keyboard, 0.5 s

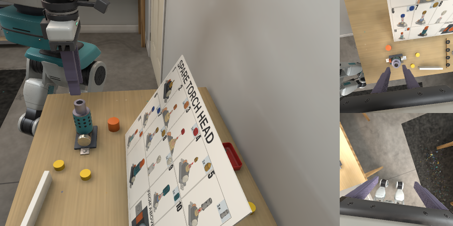R -673 268 692, 0 100 0, -95 0 32, 128. L -211 358 538, 0 100 -1, 17 -1 -98, 43. Base. Camera 547, 4 63 78, 100 -6 0

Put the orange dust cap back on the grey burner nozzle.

L> d32 f38 w22 z8
